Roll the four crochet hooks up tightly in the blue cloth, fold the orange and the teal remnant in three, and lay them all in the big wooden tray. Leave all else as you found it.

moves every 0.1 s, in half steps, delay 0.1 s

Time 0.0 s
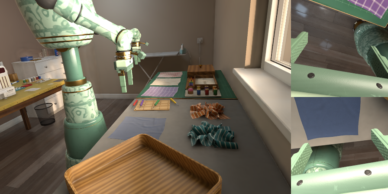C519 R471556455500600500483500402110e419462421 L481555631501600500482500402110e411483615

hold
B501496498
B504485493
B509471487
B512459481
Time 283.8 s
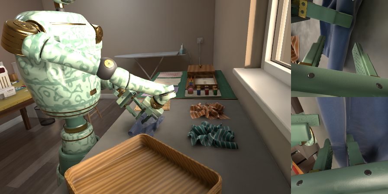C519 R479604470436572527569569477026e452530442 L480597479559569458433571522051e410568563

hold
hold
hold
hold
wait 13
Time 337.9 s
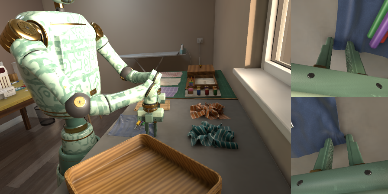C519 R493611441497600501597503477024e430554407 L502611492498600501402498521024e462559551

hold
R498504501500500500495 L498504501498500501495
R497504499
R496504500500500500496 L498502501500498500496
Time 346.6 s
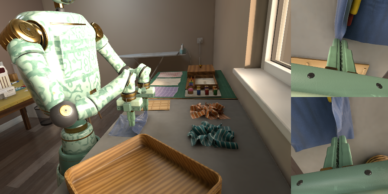C519 R471600448500600500596500473002e418559399 L488602496500600500404500527002e459559561

R489520505 L492508503
R492516503 L496506500
R494512502 L496504500
R497506499
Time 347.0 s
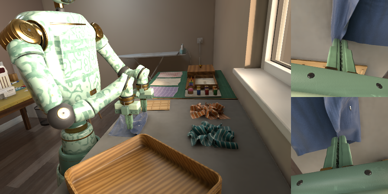C519 R468604449500600500596500473002e415561401 L487604497500600500404500527002e457560562

hold
R500500500
L500500500
hold
L498500501500502500500
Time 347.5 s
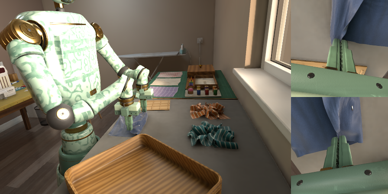C519 R468605449500600500596500473002e415561401 L486604497500600500404500527002e457560562

R498500501
R496502500500502500500
R494504502 L498500501
R494504502 L496502500e492504498
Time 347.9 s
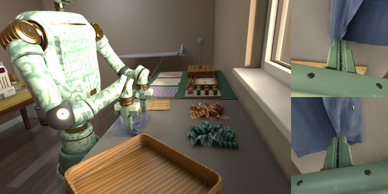C519 R467605449500600500596500472002e414561401 L486604497500600500404500528002e457560562

R494504502 Le492506498
R494504502
R494504502
R496502500500500500512 L500498500500500500511
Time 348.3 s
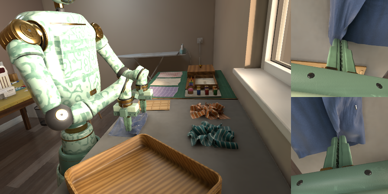C519 R466606449500600500596500472002e413562401 L486605497500600500404500528002e456561562

hold
R500498500
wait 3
R500498500 L498498501
R500494500 L498496501
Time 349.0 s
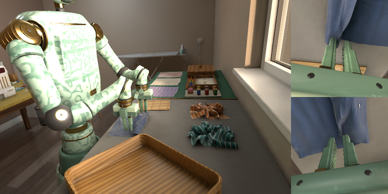C519 R466606449500600500596500472014e413562401 L486605497500600500404500528013e456561562

R498488501500500500503 L498488501500500500503
R497476499 L498476501
R494470499500500500503 L494472502500500500505
R486474500 L485476502500498500500
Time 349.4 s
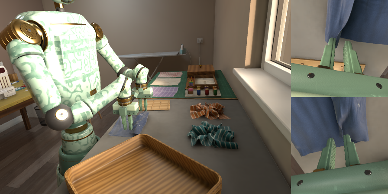C519 R466603449500600500596500472017e414561400 L485602497500600500404500528016e457560562

R475482502 L468482506500494500500
R463488505 L448488507500494500500
R455492507500498500503e476506492 L437494509500494500503e476506518
R452496507 L434496508500494500500
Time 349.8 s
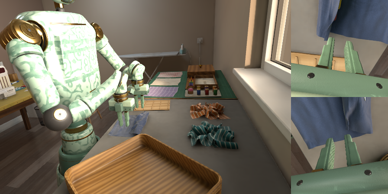C519 R461599450500600500596500472020e413560397 L479598498500600500403500525020e457559565

R453500508 L434500508500494500500
R456504509 L435506506500492500500
R456510509499500498500 L437512505500492500500
R458514508 L441516504500494500500e459514507
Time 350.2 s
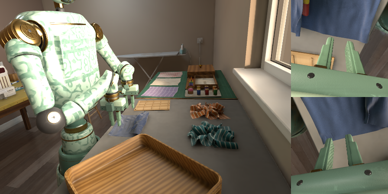C519 R451599451500600500596500473023e407562396 L465598500501600500402501520023e451560569

R464518506 L450520503500494500500
R474520504 L464522504
R486522504 L476524503500498500500
R492520503e481508507 L488524503
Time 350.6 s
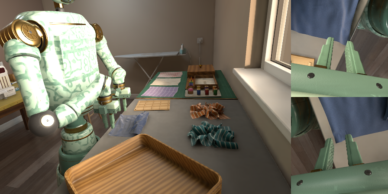C519 R443603453501600500596498473023e401564395 L454602501501600500401501516023e443563571

R494514502 L494518502
hold
R500502500
hold
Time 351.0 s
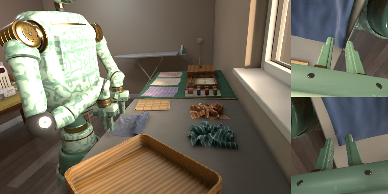C519 R442606453501600500596499473023e398565396 L452606501501600500401501516023e441563572

hold
R499502498 L497502502
R500506496499500498500 L495506503501498502500
R498510494 L492510503
R498512494 L492512503
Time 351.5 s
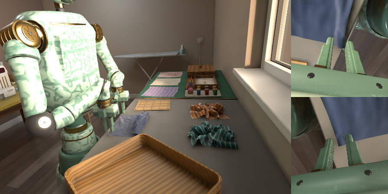C519 R442607453502600499596498473023e398565396 L452607501501600500401501515023e440563572

R500512496 L495512503
R500510496 L498510501
R499508498 L500508500
L500506500
